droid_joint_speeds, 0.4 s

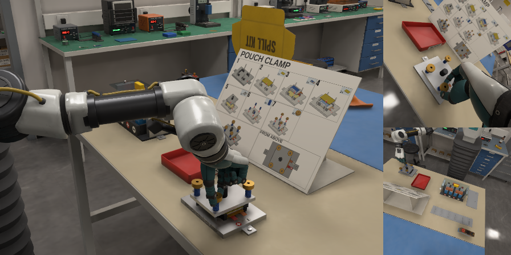R joints 21 52 63 75 -68 -51, 458 -568 76, -1 0 -100, 91 42 0, 12, tips 14 27 125, 17 62 125, 7 45 69, -10 41 62, -21 40 56. Torso joints 415. Base. Camera 48 -1098 514, 50 77 -40, 83 -55 -1

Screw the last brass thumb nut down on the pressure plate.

[0.00, 0.00, 0.00, 0.00, 0.00, 0.00, 0.80, -0.008, -0.040, 0.006, -0.003, 0.037, 0.007, 0.000, 0.000, 0.000, 0.000, 0.000, 0.000, 0.000, 0.000, 0.000, 0.000, 0.000, 0.000, 0.000]
